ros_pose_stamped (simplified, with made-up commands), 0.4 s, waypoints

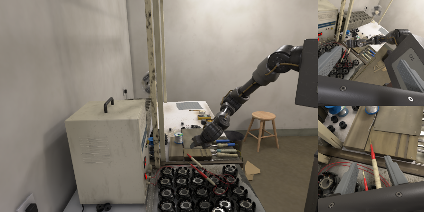R 267 -589 149, -25 -67 -70, -94 35 0, 52. L 424 39 720, -36 -87 -32, -93 30 23, 110. Camera 1141 86 734, -64 -71 -30, -73 68 -5
right_pose: {position: {x: 0.2669, y: -0.5885, z: 0.1494}, orientation: {x: 0.525, y: -0.757, z: 0.222, w: 0.320}}
right_gripper: {position: 0.0521}
left_pose: {position: {x: 0.4242, y: 0.0387, z: 0.7197}, orientation: {x: 0.530, y: -0.616, z: 0.262, w: 0.520}}
left_gripper: {position: 0.1100}

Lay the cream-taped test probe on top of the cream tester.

right_pose: {position: {x: 0.2543, y: -0.6246, z: 0.0501}, orientation: {x: 0.522, y: -0.748, z: 0.234, w: 0.336}}
right_gripper: {position: 0.0361}
left_pose: {position: {x: 0.4242, y: 0.0385, z: 0.7200}, orientation: {x: 0.530, y: -0.616, z: 0.262, w: 0.520}}
